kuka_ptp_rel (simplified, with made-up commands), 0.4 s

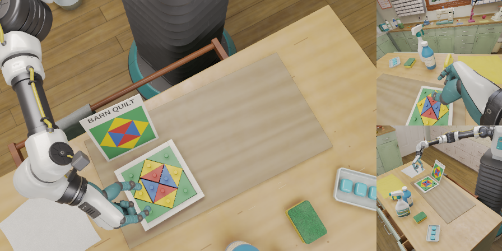R joints 11 70 66 110 -55 1, 466 -585 1061, 25 64 -72, 93 -37 0, 22, tips 15 21 125, 15 72 125, 7 44 74, -10 40 66, -21 39 59. Torso joints 448. Base. Camera 568 -540 1850, -18 18 -97, 72 70 0

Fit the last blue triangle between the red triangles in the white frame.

PTP_REL {A1 6.13, A2 -1.07, A3 -2.23, A4 -4.32, A5 -5.31, A6 1.20}
GRIP(21.7)
